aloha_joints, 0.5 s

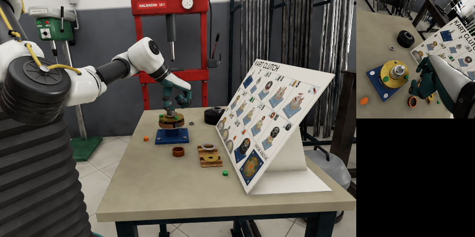R joints -15 49 122 21 -71 47, 393 -406 967, 0 0 -100, 94 -35 0, 13, tips 18 27 106, 17 67 108, 7 43 74, -10 41 65, -22 39 59. Torso joints 443. Base. Camera -140 -889 1185, 70 64 -32, 66 -75 -5
[-0.254, 0.854, 2.132, 0.361, -1.237, 0.823, 0.14, 0.018, 0.027, 0.106, 0.017, 0.067, 0.108, 0.007, 0.043, 0.074, -0.010, 0.041, 0.065, -0.022, 0.039, 0.059, 0.443, 0.000, 0.000, 0.000]

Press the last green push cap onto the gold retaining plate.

[-0.337, 0.953, 1.991, 0.244, -1.337, 1.395, 0.13, 0.018, 0.027, 0.107, 0.017, 0.066, 0.108, 0.007, 0.043, 0.074, -0.010, 0.040, 0.065, -0.021, 0.039, 0.059, 0.443, 0.000, 0.000, 0.000]
